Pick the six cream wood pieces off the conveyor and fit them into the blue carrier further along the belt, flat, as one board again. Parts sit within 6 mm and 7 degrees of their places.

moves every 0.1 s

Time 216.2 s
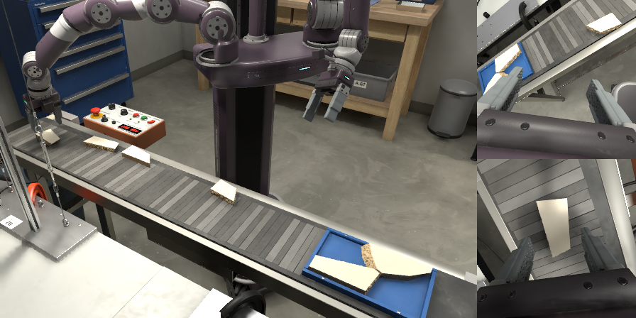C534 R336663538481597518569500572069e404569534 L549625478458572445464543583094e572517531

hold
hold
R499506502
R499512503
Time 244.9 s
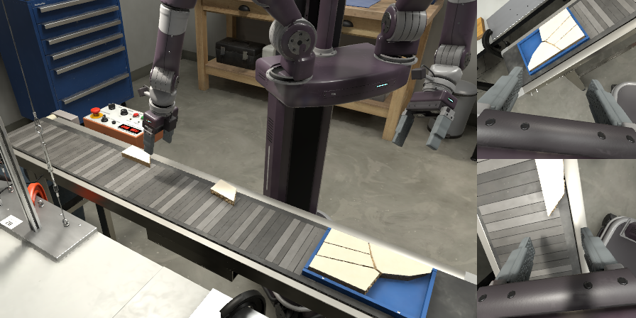C534 R434658500479597514556500583069e473538497 L600625447458572445464543583094e623517500

R457502531501502501500
R461505529501502501500
R468508524501502501500
R477510518
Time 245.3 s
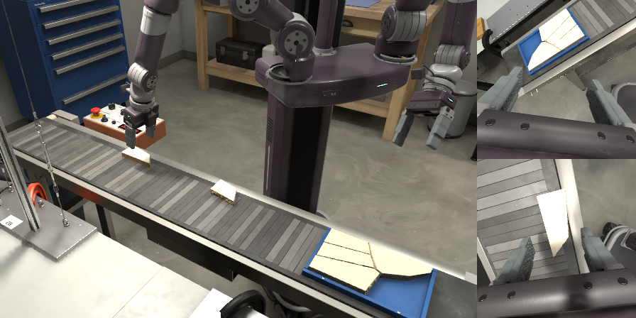C534 R420661511480597515558500581069e463543505 L600624447458572445464543583094e623517500

R486508511500501501500
R493503505
hold
R500499500
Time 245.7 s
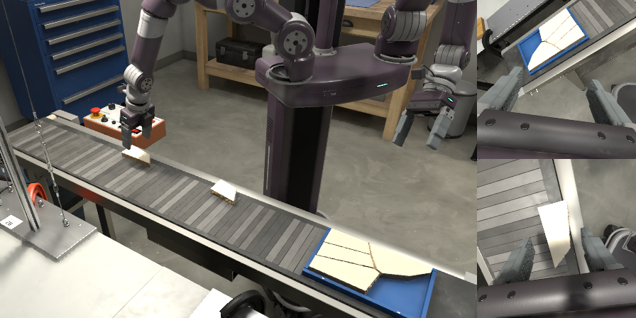C534 R416663514480597515559500581069e461547507 L600624447458572445464543583094e623517500

hold
R501503500
R501509500
R501514499
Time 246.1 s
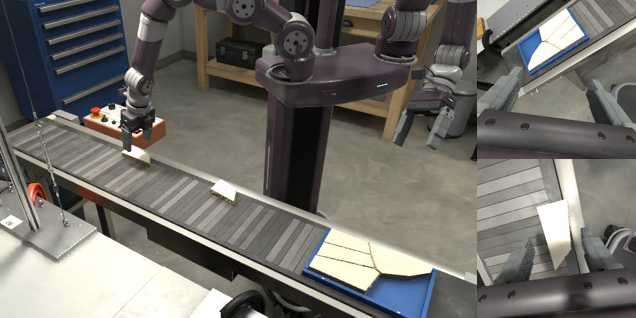C534 R416666514479597515559500581069e460548507 L600625447458572445464543583094e623517500

R501517499501499501500
R501518500
R501517500
R501514500
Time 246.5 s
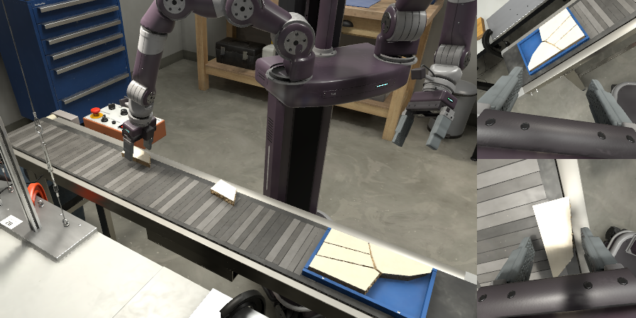C534 R417675513479596516558499581069e458555506 L600624447458572445464543583094e623517500

R501510500
R501504500
R501501501
hold
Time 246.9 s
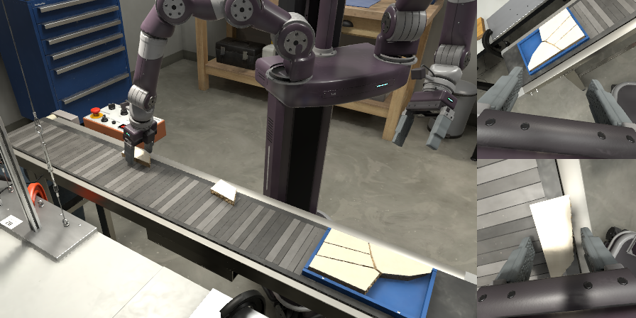C534 R416677513479596516558500581069e458558506 L600625447458572445464543583094e623517500

hold
R501499500
R501499500500500500460
R501499500500500500460
R501499500500500500460
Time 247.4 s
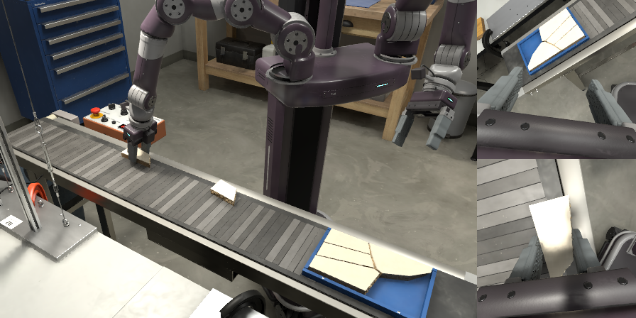C534 R416677513479596516558500581044e458558506 L600625447458572445464543583094e623517500

R501499500500500500490
R501499500500500500490
R501499500500500500490
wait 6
R502499500
hold
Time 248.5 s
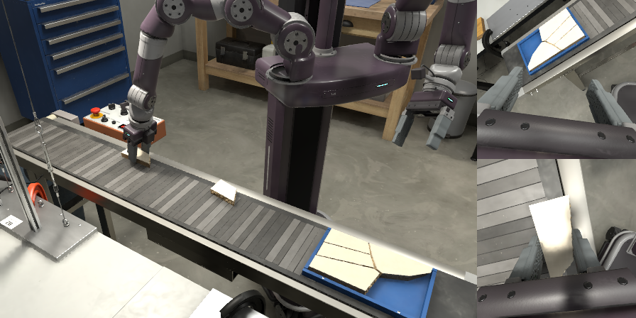C534 R416677513479596516558499581044e458558506 L600625447458572445464543583094e623517500

hold
hold
R501488500
R503477499
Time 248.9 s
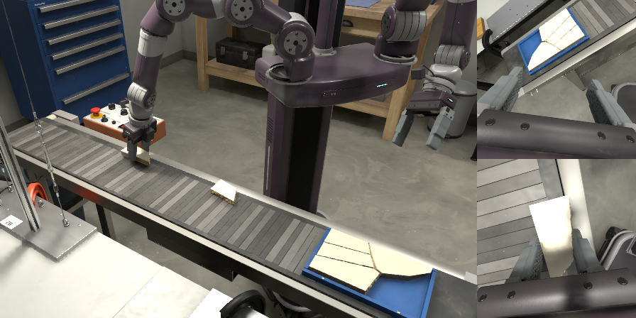C534 R416673513478596516558500581044e458557506 L599624447458572445464543583094e623517500

R511471494500498500500
R520471487500495500500
R531476479500492500500
R540483471500490499500
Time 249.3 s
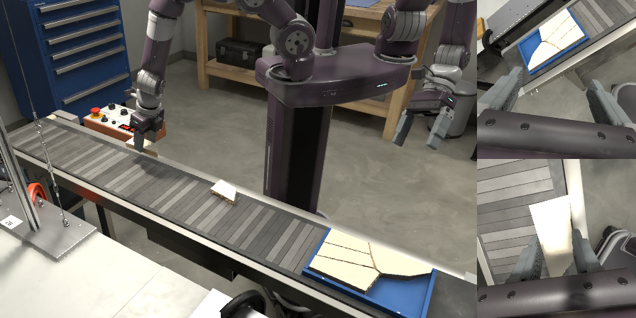C534 R424663507477596514552500585044e465545502 L600624447458572445464543583094e623517500

R546490468500489499500
R548495468500488499500
R548498468499488499500
R547499467499488499500
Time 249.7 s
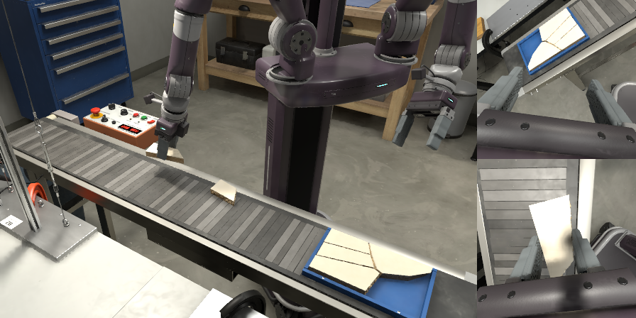C534 R446660491474596510535500594044e481540494 L600625447458572445464543583094e623517500

R546500467500488499500
R546500468500488499500
R546500468499488499500
R547500467499488499500
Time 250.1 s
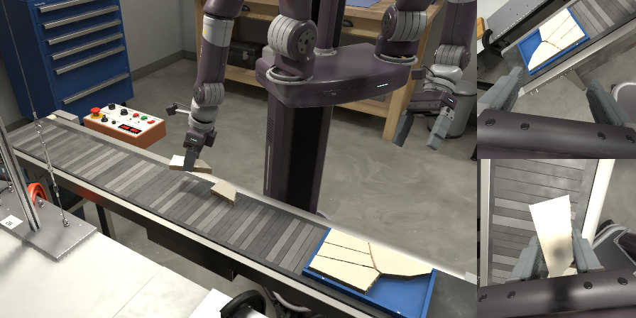C534 R463660478473596506520499598044e497539487 L600625447458572445464543583094e623517500

R547500467500488499500
R546500468500488499500
R545500468499488499500
R546499467499488499500
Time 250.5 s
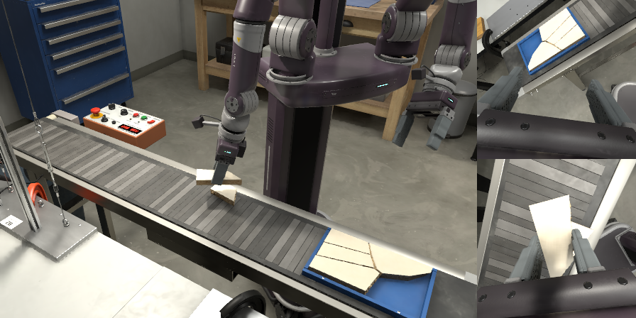C534 R485661461473596501500499600044e510539478 L600625447458572445464543583094e623517500

R546499467499488499500
R546500467499488499500
R545500467500488499500
R545500467500488499500
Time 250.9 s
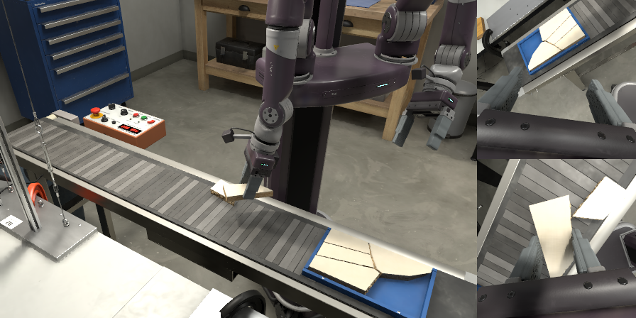C534 R505661446473596496482499598044e523539469 L600625447458572445464543583094e623517500

R546500467499488499500
R546499467499488499500
R546499467500488499500
R546500467500488499500
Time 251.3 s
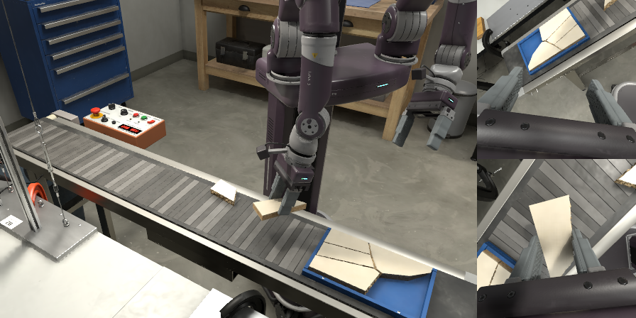C534 R525661431474596492465499594044e536539459 L600625447458572445464543583094e623517500

R546500467499488499500
R546499466499488499500
R546499467500488499500
R546499467500488499500
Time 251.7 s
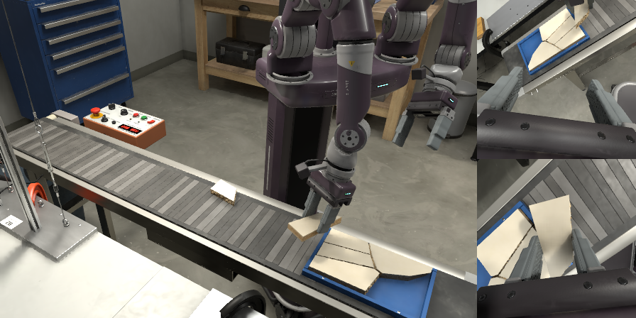C534 R544661416477596488449499586044e549542451 L600625447458572445464543583094e623517500

R546500466499488500500
R546500466499488500500
R546499467499488499500
R546499467499488499500
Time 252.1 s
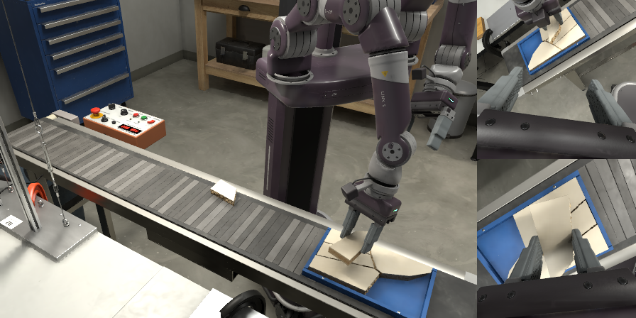C534 R564661401479596483434499576044e560547447 L600625447458572445464543583094e623517500

R546501467499488499500
R546503467500488499500
R543505469499489499500
R537507474499490499500
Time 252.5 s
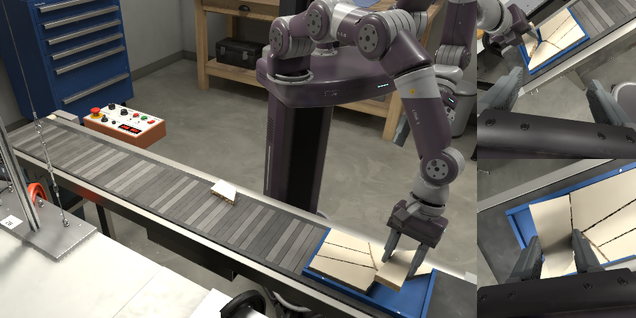C534 R583663387482597481423499564044e568559444 L600625447458572445464543583094e623517500

R528509480499492500500
R519510487499495500500
R510507494
R503502499499499499500
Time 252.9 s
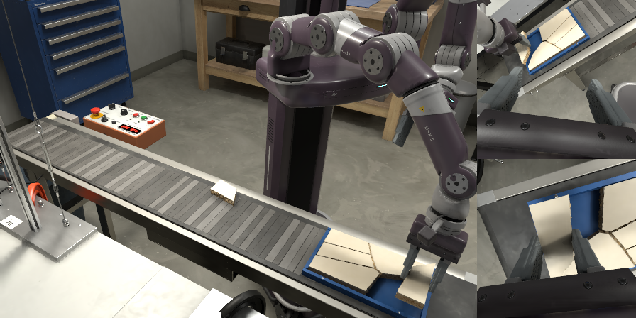C534 R590666382483596479419499559044e572570442 L600625447458572445464543583094e623517500

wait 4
R499499501
hold
R499499501
hold
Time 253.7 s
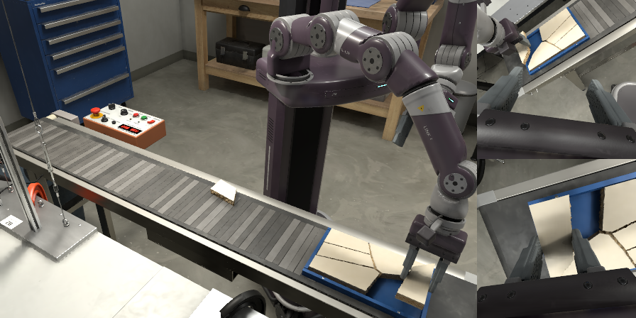C534 R590666382484596479419500558044e572570442 L600625447458572445464543583094e623517500

hold
R500501500
R500503500
R500505500
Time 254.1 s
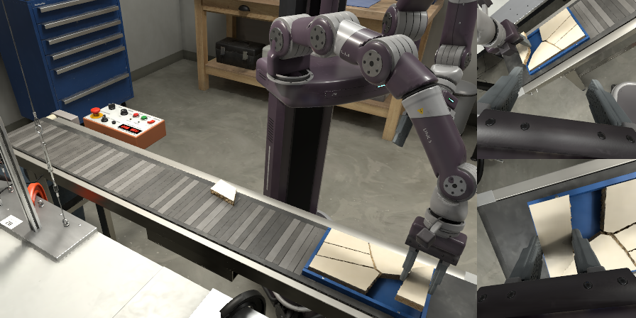C534 R590667381484596479419499558044e572571442 L600625447458572445464543583094e623517500

R500506501
R500508501
R500509501
R500508501
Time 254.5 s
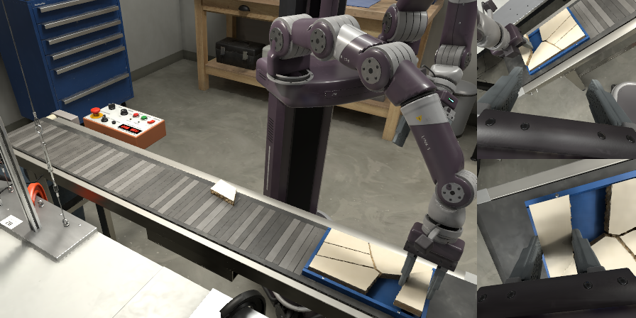C534 R590671381484596479419499558044e572574442 L600625447458572445464543583094e623517500

R500508501
R500506501
R500503501499499499500
hold
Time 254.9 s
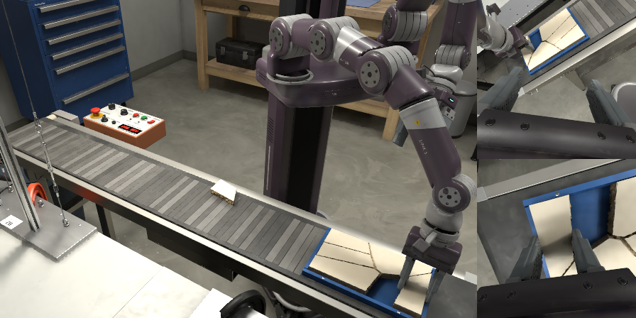C534 R590674381485596478419501558044e572576442 L600625447458572445464543583094e623517500

hold
hold
R499501501501500501510
R499501501501500501509
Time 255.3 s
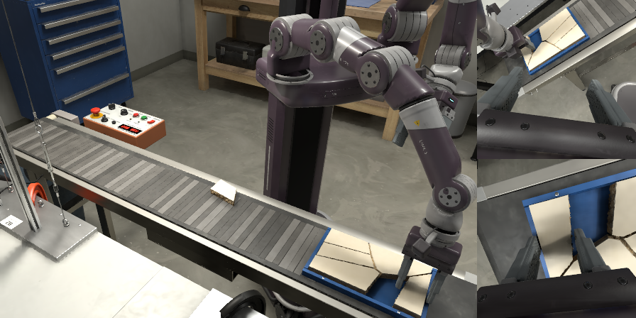C534 R590674381485596478419500558051e572577442 L600625447458572445464543583094e623517500

R500501501500500500500
hold
R499496502
R499485502
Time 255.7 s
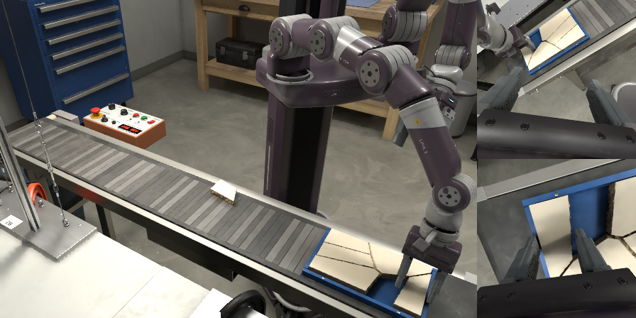C534 R590674381485596478419500558053e572576442 L600625447458572445464542583094e623517500

R495474505500502500500
R487469512500506500500
R476469520500511501521
R466473527500515502500
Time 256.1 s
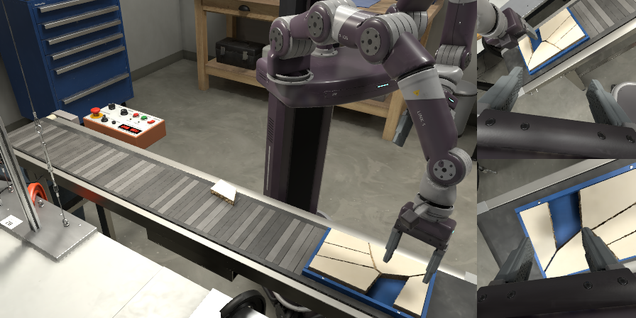C534 R584662386483596479424501565071e569561444 L600625447458572445464542583094e623517500

R461480532500518501500
R458488535500519501500
R457494536500519502500
R457497536500519502500
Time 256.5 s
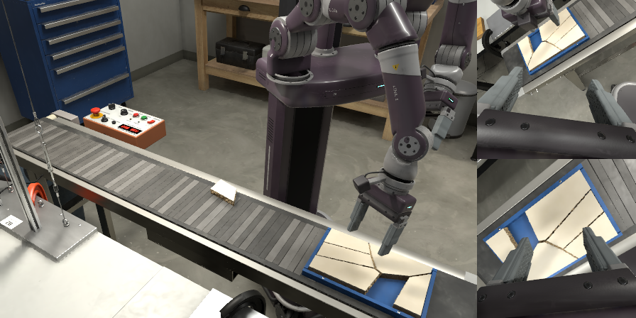C534 R565656402476596484447501585074e562546448 L600625447458572445464542583094e623517500

R457498535500520502500
R458499536501520502500
R458499536501519502500
R458499536500519502500
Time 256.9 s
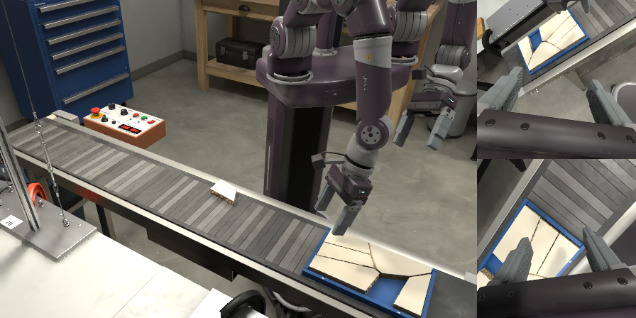C534 R547656417471595492474501597074e554540451 L600625447458572445464542583094e623517500

R458499536500519502500
R458499537501519502500
R459499537501520502500
R459498536501520502500
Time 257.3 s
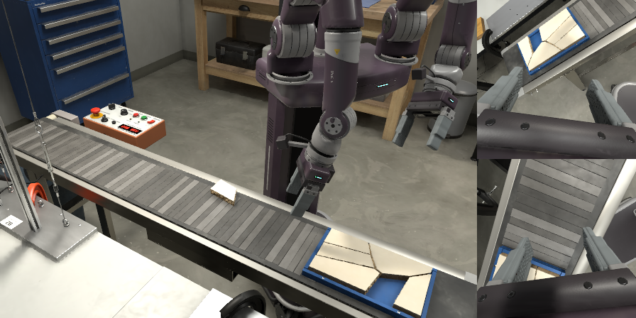C534 R529656433469595501503500600074e544536455 L600625447458572445464542583094e623517500

R459498536500519502500
R459499537500519502500
R459499537501519502500
R460499536501519502500
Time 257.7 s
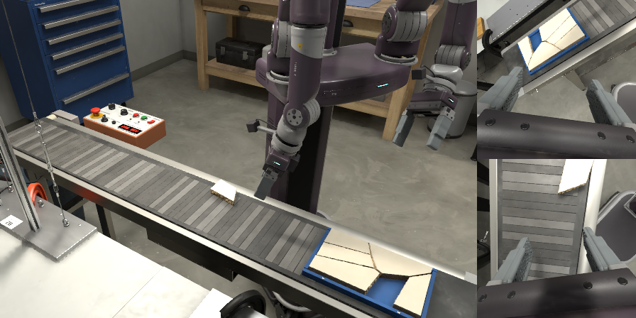C534 R511656448469594510531500595074e532535459 L600625447458572445464542583094e623517500

R460500536501520502500
R460501536501520502500
R462502535501518502500
R466505532501516502500
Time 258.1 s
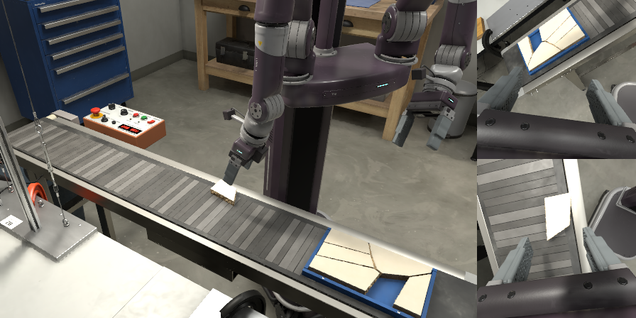C534 R496657461471594519554500584074e517535465 L600625447458572445464542583094e623517500

R472508526501514502500
R480510519501510502500
R488508512500506501500
R495503506500503501500
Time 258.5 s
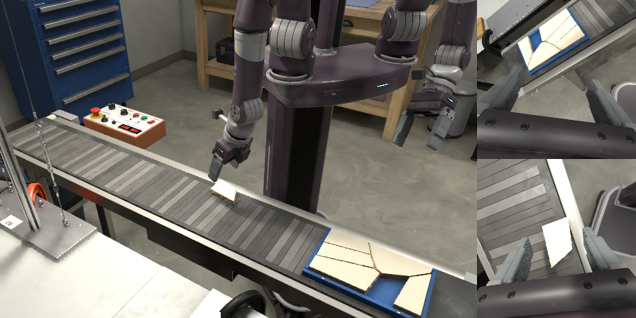C534 R486661470474594524567500574074e508539468 L600625447458572445464543583094e623517500

hold
R500499501
hold
R500503501
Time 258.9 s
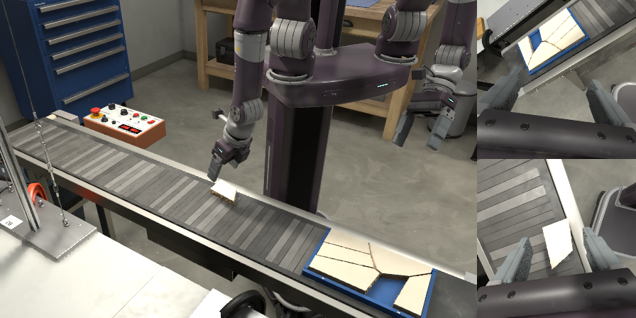C534 R486661470473593524567500574074e508540468 L600625447458572445464543583094e623517500

R500509500
R501514499
R501517499500499500500
R501518500
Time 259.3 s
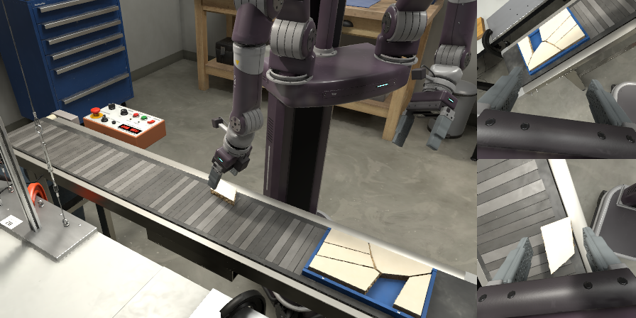C534 R486668469473593525567499575074e507546466 L600625447458572445464543583094e623517500

R501517501
R501514501
R500509501
R500504501
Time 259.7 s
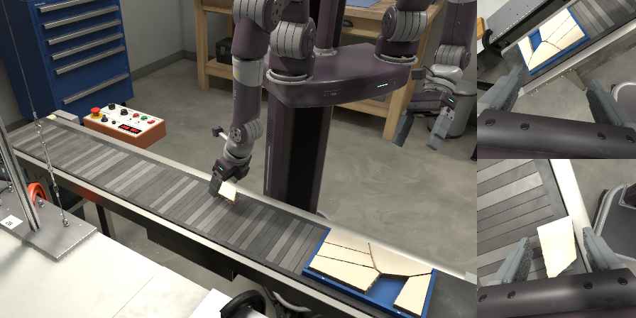C534 R486674470473593524566499575074e507552464 L600625447458572445464543583094e623517500

R501501501
hold
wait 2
R500499501
R500499501500500500460
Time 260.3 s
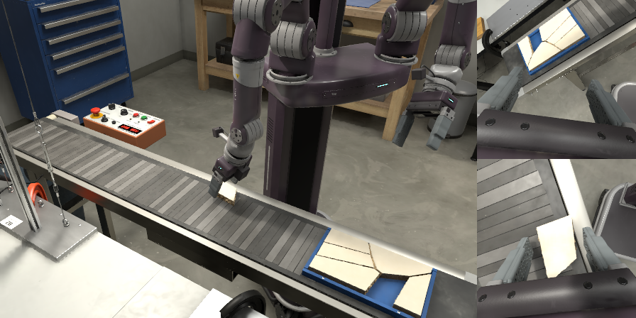C534 R486675469473593524566500575074e507552464 L600625447458572445464543583094e623517500

R500499501500500500460
R501499501500500500460
R501499501500500500490
R500499501500500500490
R500499501500500500490
hold
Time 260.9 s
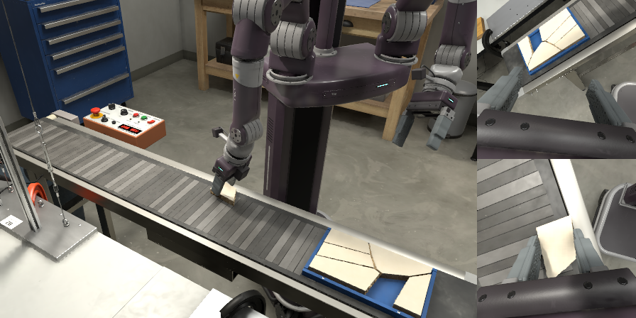C534 R486675469473593524566499575048e507552464 L600625447458572445464543583094e623517500

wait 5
R501499502
hold
hold
hold
R501488501
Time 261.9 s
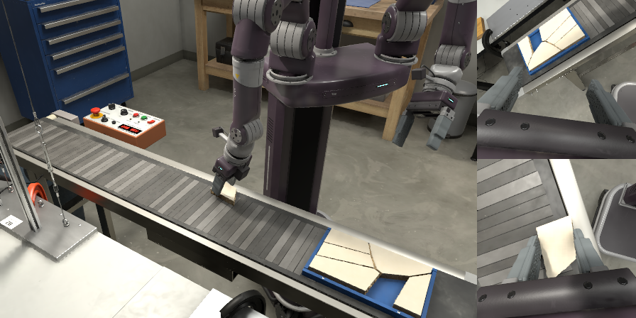C534 R486675470473593524566499575048e507552464 L600625447458572445464543583094e623517500

R502477500
R508471494500496500500
R516471485500492500500
R526476475500487500500
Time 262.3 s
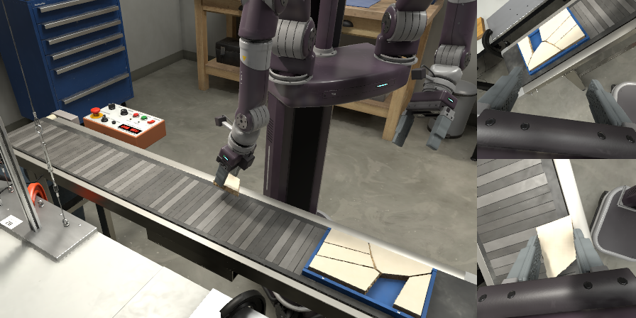C534 R488665467472593523563500578048e512542465 L600625447458572445464543583094e623517500

R533483468500483500500
R537490465500481499500
R538495465500480499500
R538498464500480499500
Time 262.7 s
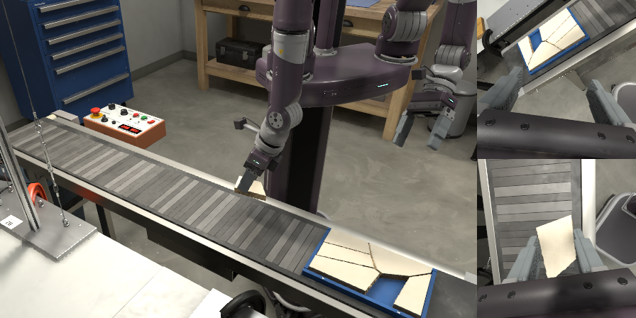C534 R505658451466593514538500593048e527538459 L600625447458572445464543583094e623517500

R538499464500481499500
R538499464500481499500
R538499463499480499500
R539500463499480499500
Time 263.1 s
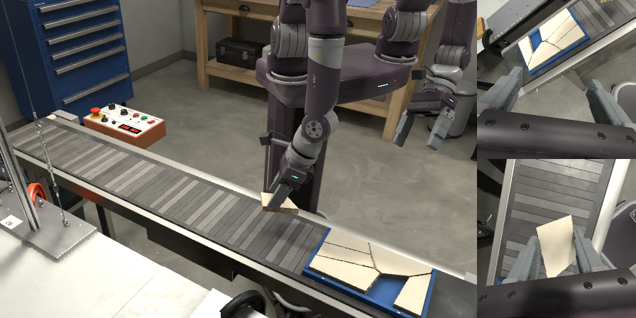C534 R519658437464593506513499599048e540539454 L600625447458572445464543583094e623517500

R539500464500480499500
R539500464500480499500
R539500463499481499500
R539500463499481499500
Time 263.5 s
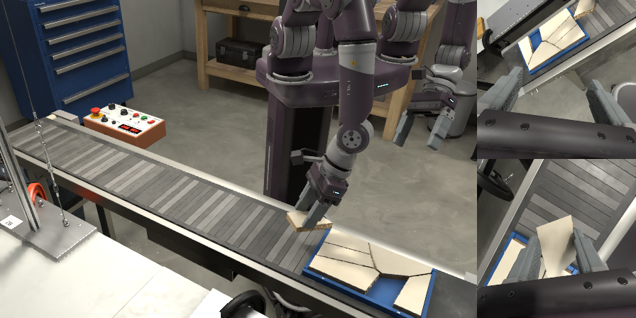C534 R538658418464593494481499598048e550542450 L600625447458572445464543583094e623517500

R540499463500480499500
R540499464500480500500
R540500464499480500500
R540501463499480499500
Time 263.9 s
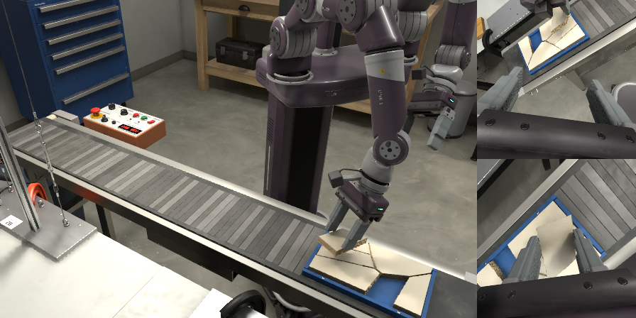C534 R553658404467593486456498590048e559548447 L600625447458572445464543583094e623517500

R539502464499480499500
R537505467499482499500
R533507471499484499500
R525509478499487499500
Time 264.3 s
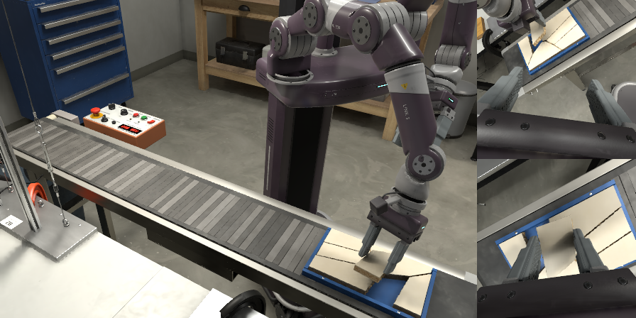C534 R569660389472593477434498575048e565557444 L600625447458572445464543583094e623517500

R517510484499491499500
R509507492
R504502498499498500500
hold
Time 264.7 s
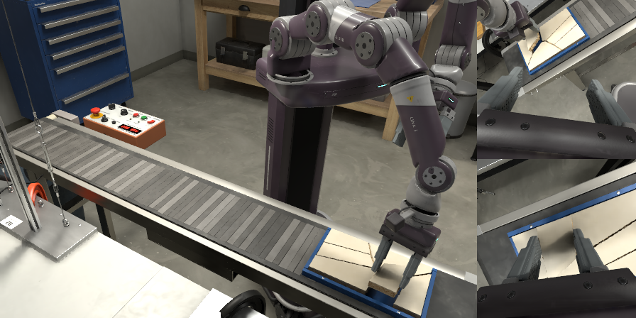C534 R575664383475593474426499567048e567562443 L600625447458572445464543583094e623517500

hold
R500500500499500499500
R500502500
R500505500
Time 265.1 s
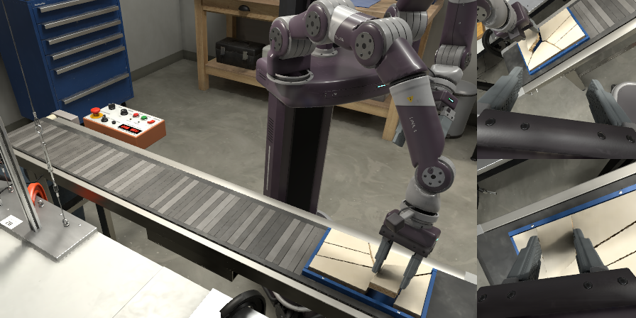C534 R575665383476593473425500567048e567563443 L600625447458572445464543583094e623517500

R500507500
R500508501
R500508501
R500507501499499500500
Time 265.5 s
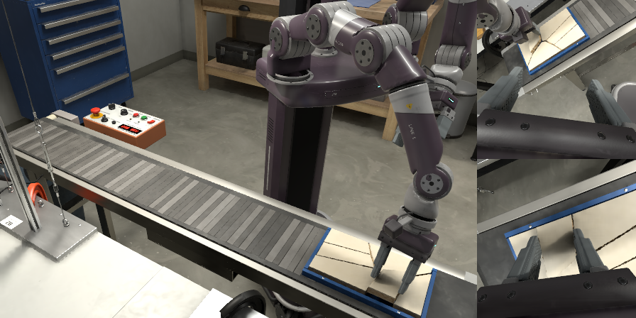C534 R575669382476593473425500567048e567566442 L600625447458572445464543583094e623517500

R500507501
R500505501
R500503501
hold
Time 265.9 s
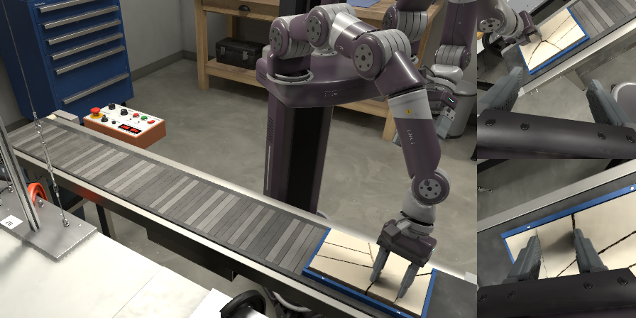C534 R575671382476593472425501566048e568568442 L600625447458572445464543583094e623517500

hold
R499500502501500500510
R499500502501500500509
hold
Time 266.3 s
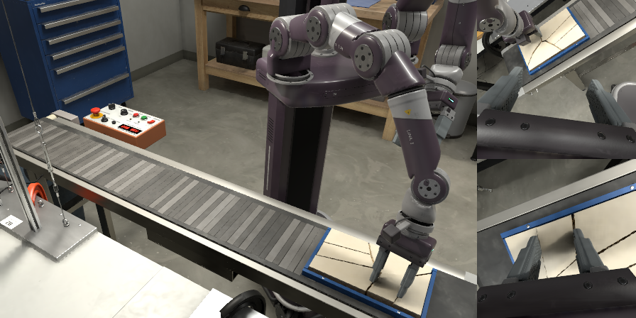C534 R575671382477593472425501566048e567568442 L600625447458572445464543583094e623517500

R500500501
hold
hold
R500499501
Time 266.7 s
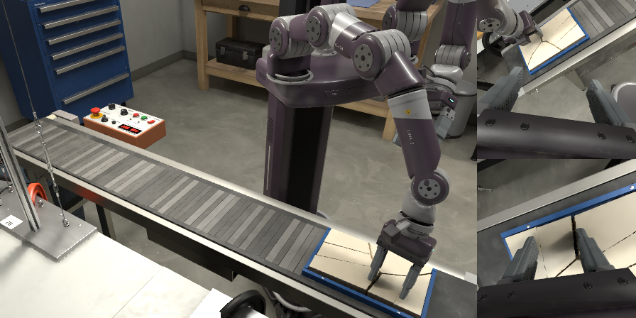C534 R575671382477593473425501566057e567568442 L600625447458572445464543583094e623517500

R500493501
R499485502
R498474505
R496467511500500500537
